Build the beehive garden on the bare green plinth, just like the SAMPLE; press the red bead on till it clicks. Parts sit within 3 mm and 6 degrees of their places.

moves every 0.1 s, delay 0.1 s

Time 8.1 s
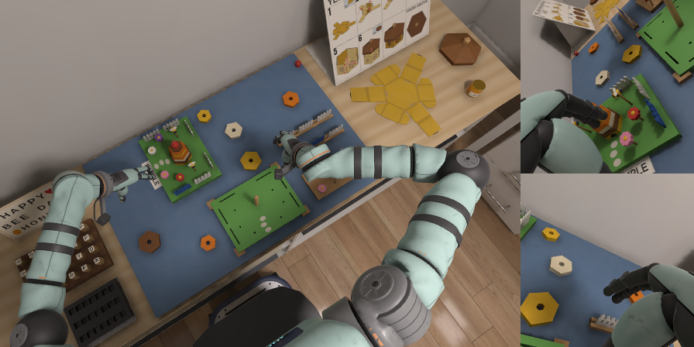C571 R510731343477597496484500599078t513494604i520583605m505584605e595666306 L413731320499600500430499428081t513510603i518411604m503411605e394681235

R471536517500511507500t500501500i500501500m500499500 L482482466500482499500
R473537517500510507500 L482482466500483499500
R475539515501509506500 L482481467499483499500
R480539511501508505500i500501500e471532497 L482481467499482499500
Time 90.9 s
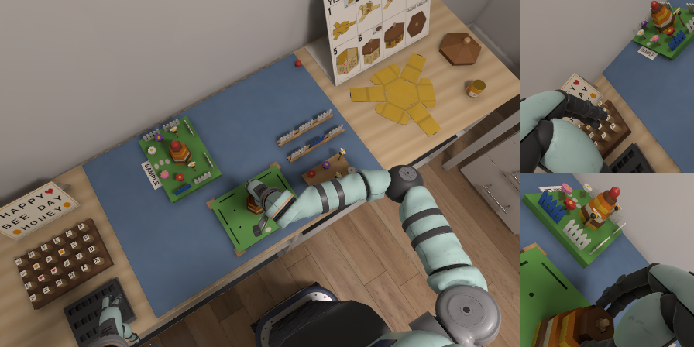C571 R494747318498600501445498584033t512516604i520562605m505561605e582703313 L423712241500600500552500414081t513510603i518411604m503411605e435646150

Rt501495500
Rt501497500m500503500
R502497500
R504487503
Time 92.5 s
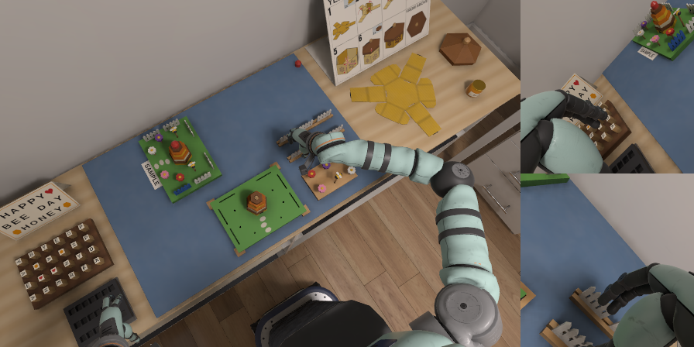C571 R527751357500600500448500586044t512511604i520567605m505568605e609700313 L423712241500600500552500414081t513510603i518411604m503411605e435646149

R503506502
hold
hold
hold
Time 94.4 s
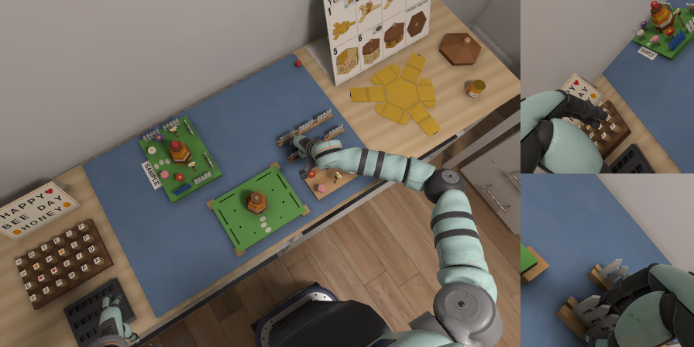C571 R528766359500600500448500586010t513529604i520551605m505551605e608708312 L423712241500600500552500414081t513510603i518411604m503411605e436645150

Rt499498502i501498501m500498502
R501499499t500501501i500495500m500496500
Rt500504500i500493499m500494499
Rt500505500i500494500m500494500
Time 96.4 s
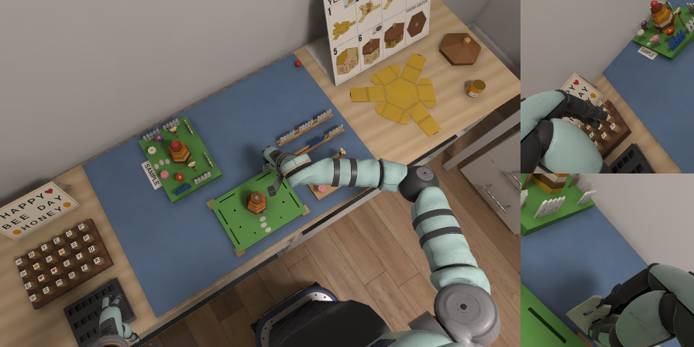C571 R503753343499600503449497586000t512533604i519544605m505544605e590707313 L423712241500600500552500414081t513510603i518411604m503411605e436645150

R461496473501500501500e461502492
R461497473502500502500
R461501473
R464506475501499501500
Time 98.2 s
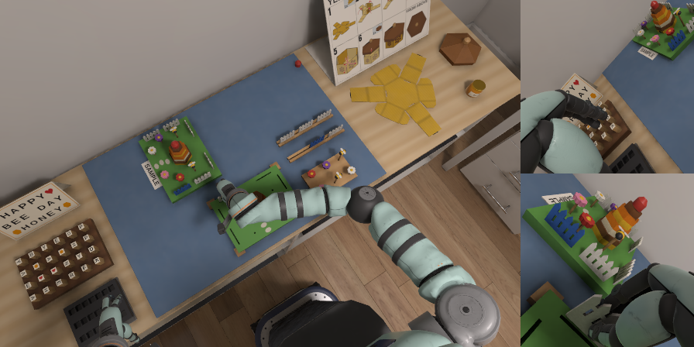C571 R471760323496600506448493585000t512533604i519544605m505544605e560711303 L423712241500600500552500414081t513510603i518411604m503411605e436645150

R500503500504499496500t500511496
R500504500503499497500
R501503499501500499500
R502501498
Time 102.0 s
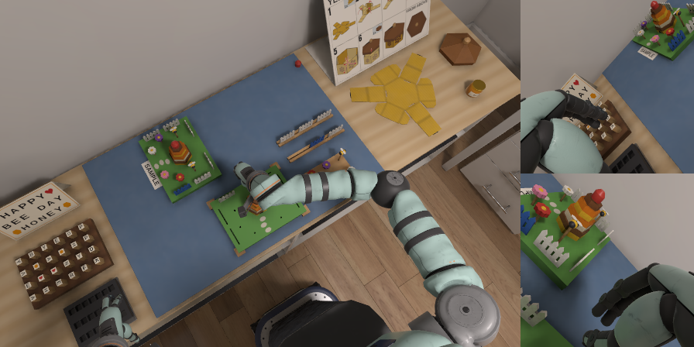C571 R485749332496600506448492585014t513526605i519552606m506552605e577706311 L423712241500600500552500414081t513510603i518411604m503411605e436645150

R546497528499501499500
R546497528499501499500
R546497528499500499500
R546497528499500499500
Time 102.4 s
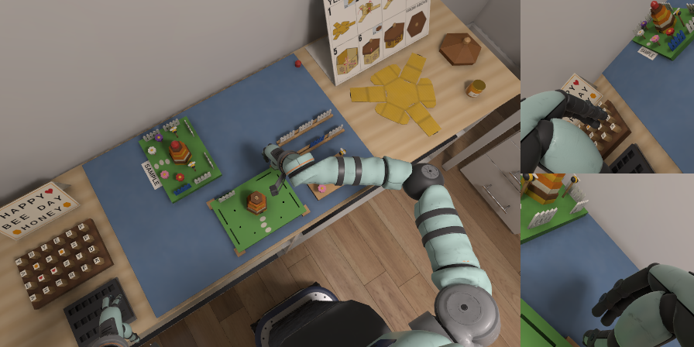C571 R508748346497600504448495585014t513526605i519552606m506552605e596703314 L423712241500600500552500414081t513510603i518411604m503411605e436645150

R546497528499500499500
R545497528499500499500e529487498
R545498528499500499500
R545497528499500499500
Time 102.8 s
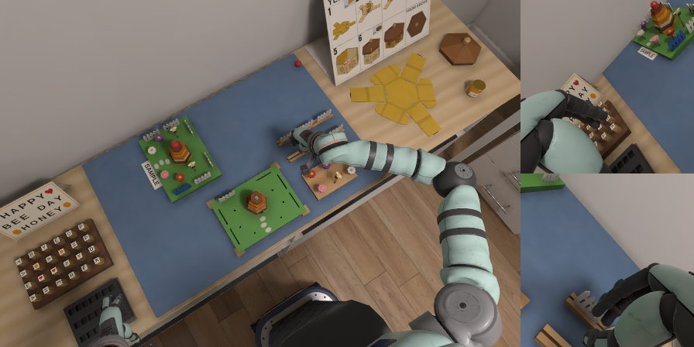C571 R528747358498600503448497585014t513526605i519552606m506552605e612699313 L423712241500600500552500414081t513510603i518411604m503411605e436645150

R546498528499501499500
R545500528499501499500
R543505526499500499500
R533515519
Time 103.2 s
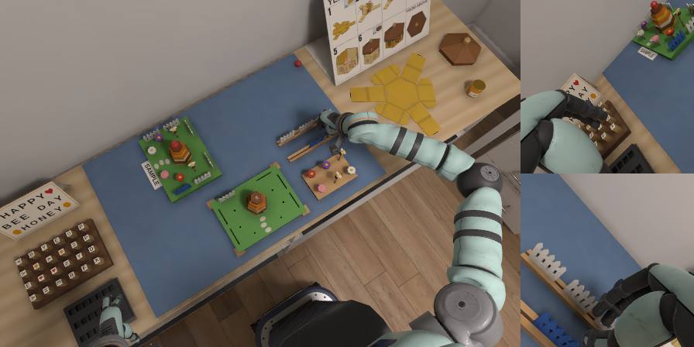C571 R548747371500600501448499586014t513526605i519552606m506552605e623695310 L423712241500600500552500414081t513510603i518411604m503411605e436645150

R521522512
R510514506
R503503501
hold
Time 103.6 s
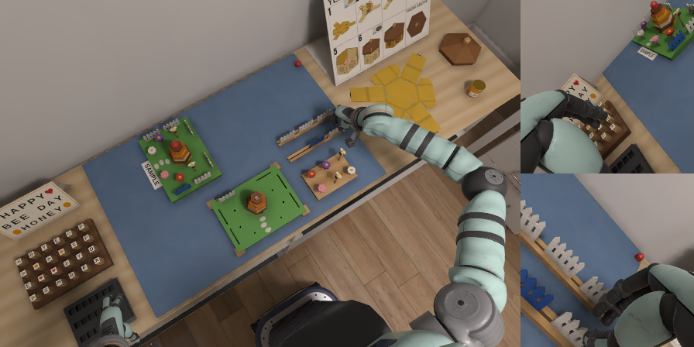C571 R559755378500600500448500585014t513526605i519552606m506552605e625697309 L423712241500600500552500414081t513510603i518411604m503411605e436646150

hold
hold
hold
hold
R499498499
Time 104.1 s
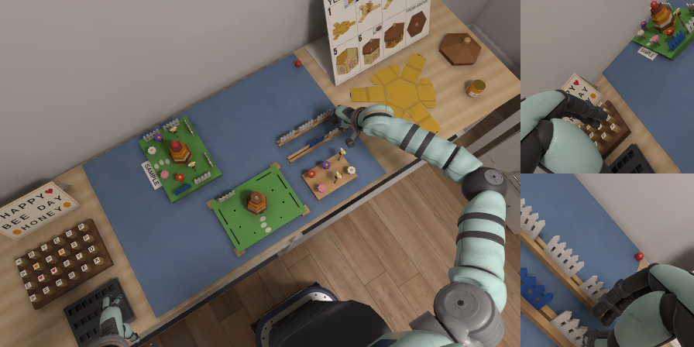C571 R559755377500600500448500586014t513526605i519552606m506552605e625698309 L423712241500600500552500414081t513510603i518411604m503411605e436645150

hold
hold
hold
R501506499
R501514500
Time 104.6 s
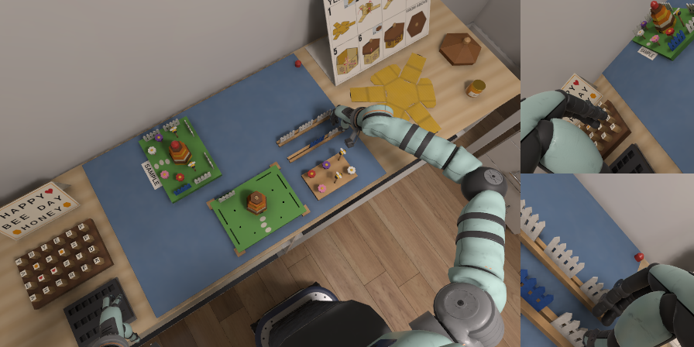C571 R558755377500600500448500586014t513526605i519552606m506552605e625698309 L423712241500600500552500414081t513510603i518411604m503411605e436645150

R501517500
R501516499500501500500
R500515499
R500514499
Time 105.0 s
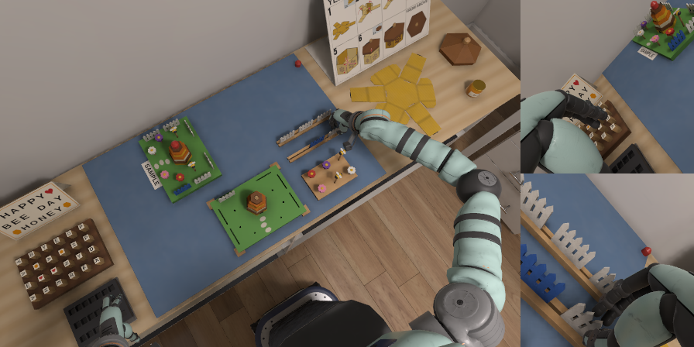C571 R559762378500600500449500586014t513526605i519552606m506552605e624701309 L423712241500600500552500414081t513510603i518411604m503411605e436646150

R501508499
hold
R500499499
hold
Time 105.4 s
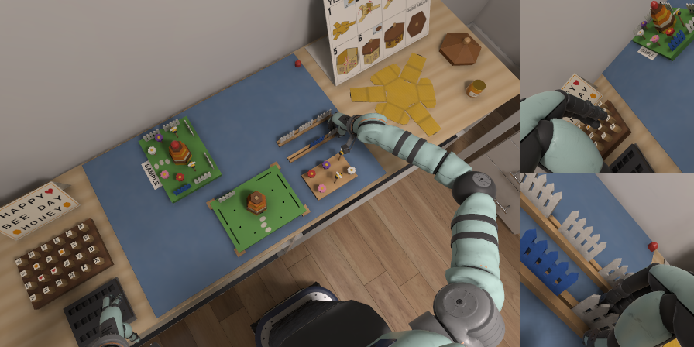C571 R558766378500600500449500586014t513526605i519552606m506552605e623704308 L423712241500600500552500414081t513510603i518411604m503411605e436645150

Rt499503500i501497500m500497500
Rt499506500i501495500m500495500
Ri500494500
Rt500506500i500494500m500495500
Rt500506500i500494500m500495500
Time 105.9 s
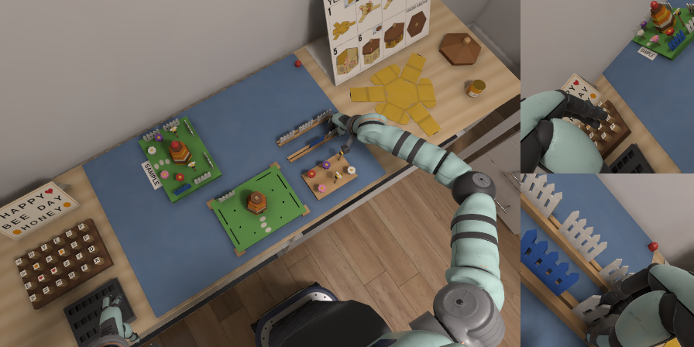C571 R558766378500600500449500586007t512530605i520549606m506549605e623704308 L423712241500600500552500414081t513510603i518411604m503411605e436645150

Rm500495500
Rt501504498i499497498m499499499
Rt501510496i498495498m499497498
Rt502515493i498493496m499495496
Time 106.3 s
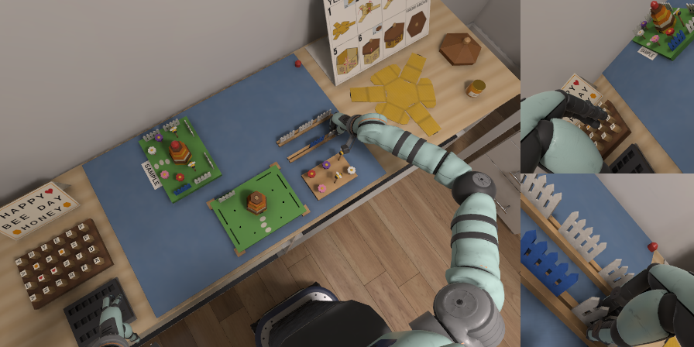C571 R558766378500600500449500586000t512532606i521545606m506545606e623704308 L423712241500600500552500414081t513510603i518411604m503411605e436645150

Ri498493497
R501496499t502514495i498492497m500494497
R501483499
R499469498
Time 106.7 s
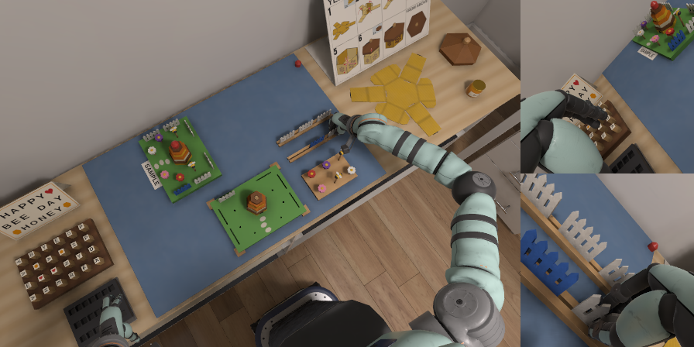C571 R559766378500600500449500586000t513534604i520545606m505545605e623704308 L423712241500600500552500414081t513510603i518411604m503411605e436645150

R495457495
R489452492
R478459485
R467470477501500501500
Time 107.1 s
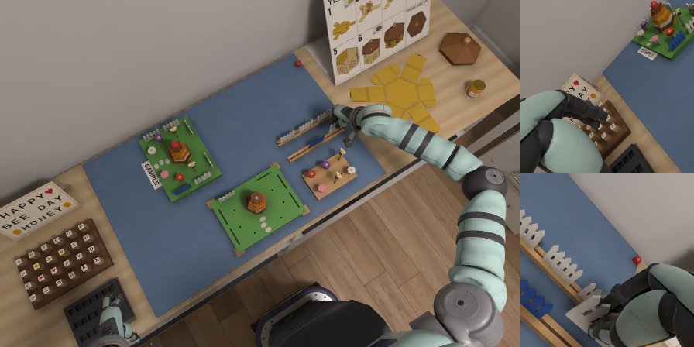C571 R556749376500600501449500586000t513534605i521544606m506546605e625696309 L423712241500600500552500414081t513510603i518411604m503411605e436645150

R459483472e484496507
R456492471501500501500
R456497470
R456498470501499501500
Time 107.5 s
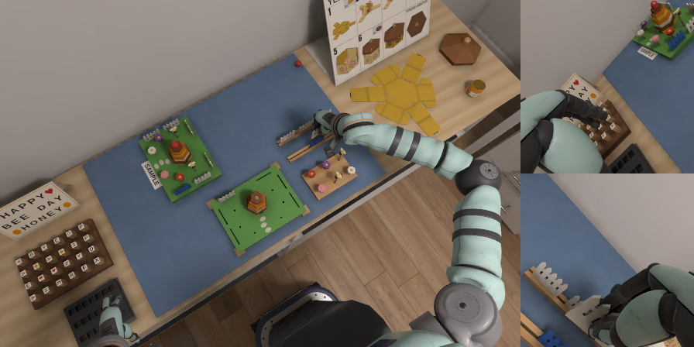C571 R539741365499600502449498586000t513534605i521544606m506546605e619694312 L423712241500600500552500414081t513510603i518411604m503411605e436645150

R456498470501499501500
R456499469501500501500
R456502470502500501500
R458507471502500502500
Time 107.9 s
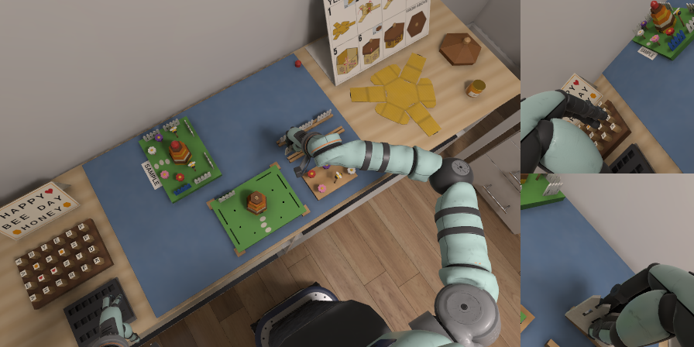C571 R518741352498600504449496586000t513534605i521544606m506546605e605697315 L423712241500600500552500414081t513510603i518411604m503411605e436645150

R464519475
R471531480
R483536487e481519493
R494534494
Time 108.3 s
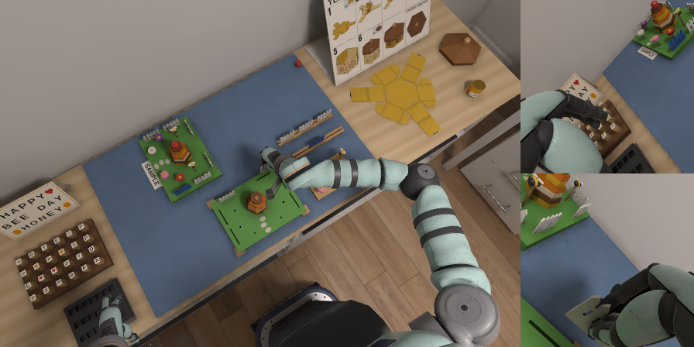C571 R502750341497600505449494586000t513534605i521544606m506546605e590705313 L423712241500600500552500414081t513510603i518411604m503411605e436645150

R500521498501500501500
hold
hold
hold
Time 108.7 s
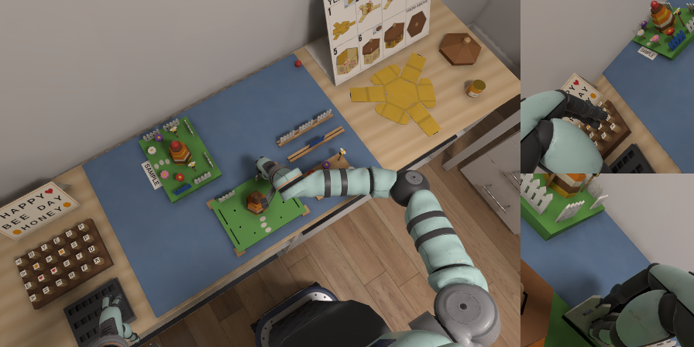C571 R500760340496600506449493586000t513534605i521544606m506546605e588710312 L423712241500600500552500414081t513510603i518411604m503411605e436645150

hold
hold
R502498501
hold
hold
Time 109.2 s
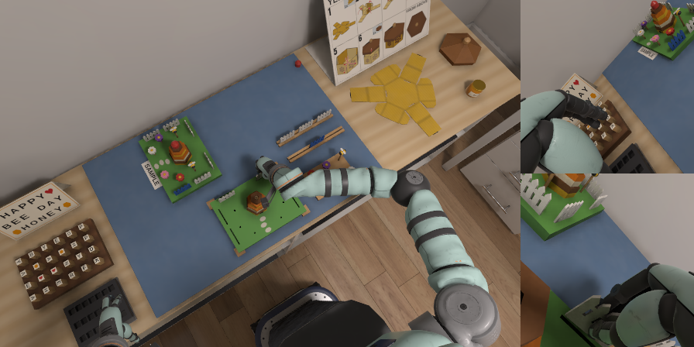C571 R500760340496600506449493586000t513534605i521544606m506546605e588710312 L423712241500600500552500414081t513510603i518411604m503411605e436645150

hold
R501501500501504497500
R500504500502507494500
R500504500502505496500
R501502499
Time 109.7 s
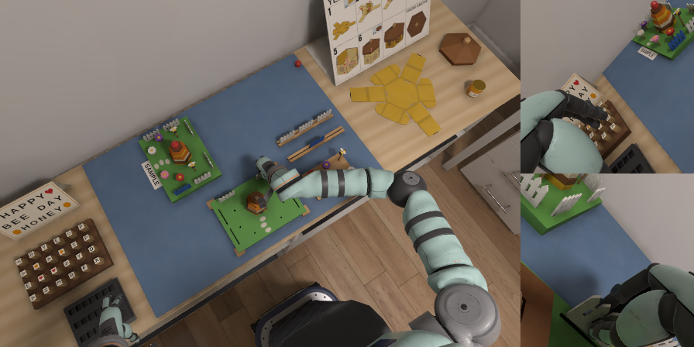C571 R500761341501600507453494588000t513534605i521544606m506546605e585710311 L423712241500600500552500414081t513510603i518411604m503411605e436645150

R502501497
R503500496
R501500498
R499501500
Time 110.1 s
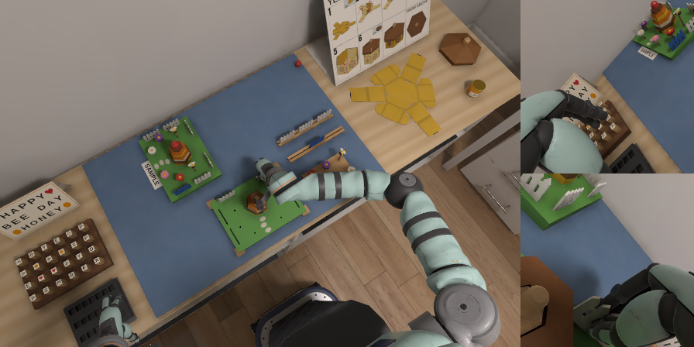C571 R500762340502600508455493589000t513534605i521544606m506546605e585711311 L423712241500600500552500414081t513510603i518411604m503411605e436645150

R500501501498500502500
R502500501497500505500
R502500500498500504500
R502499500
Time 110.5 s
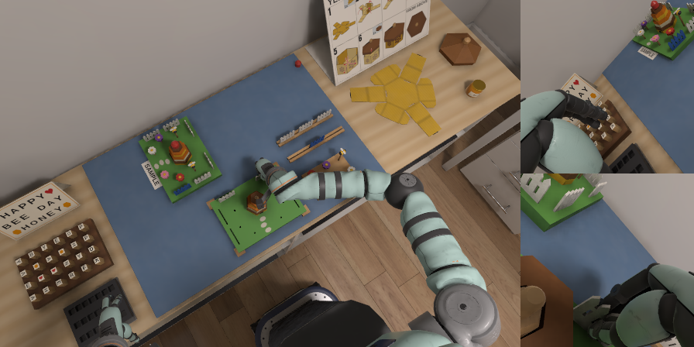C571 R500763340499600506455494589000t513534605i521544606m506546605e586712311 L423712241500600500552500414081t513510603i518411604m503411605e436645150

hold
hold
R501502500
R502505500
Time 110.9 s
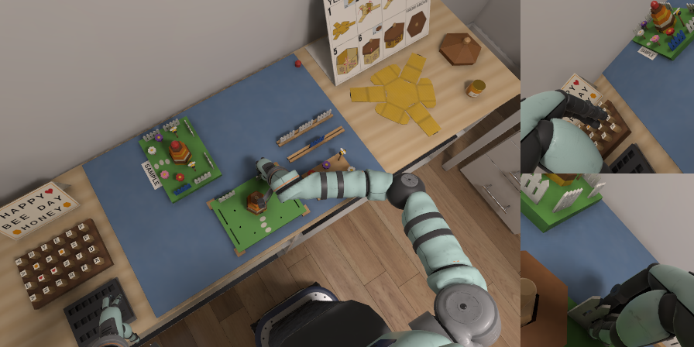C571 R500764340498600505455494589000t513534605i521544606m506546605e586712311 L423712241500600500552500414081t513510603i518411604m503411605e436645150

R502503499
hold
hold
Rt502510496i498494497m499494497
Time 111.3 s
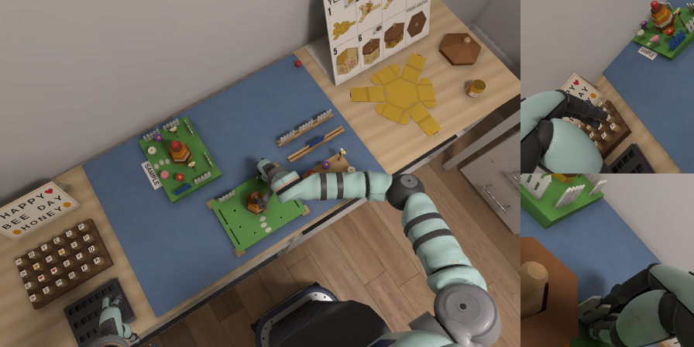C571 R500765340498600506455494589000t513534605i521544606m506546605e586713310 L423712241500600500552500414081t513510603i518411604m503411605e436645150

Rt501503499i499498499m500498499
Rt500499500i500501500m500501500
Rt500499500i500501500
Rt500498500i500502500m500502500
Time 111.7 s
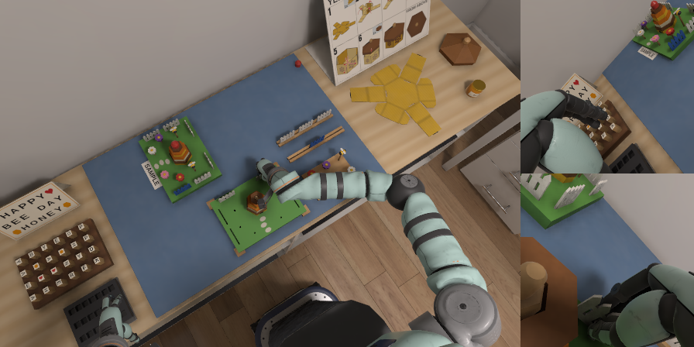C571 R500765340498600505455494589000t513534604i521546606m506547606e586713310 L423712241500600500552500414081t513510603i518411604m503411605e436645150

Rt500497500i500502500m500502500
Rt500493500i500506499m500506499
R501499500t500491500i500506499
Rt500490501i500504500m499503500
